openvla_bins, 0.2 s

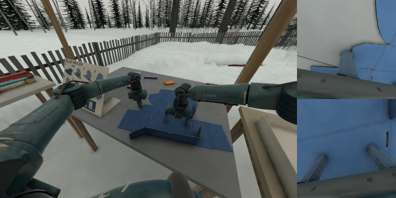R 155 132 566, 0 79 61, 97 14 -18, 99. L -57 48 679, 12 80 58, 96 5 -27, 0. Base. Head 14 37. Camera 462, 0 -80 -61

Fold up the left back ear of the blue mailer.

128 128 128 128 128 128 232 128 126 127 122 145 107 0 128 128 128 128 128
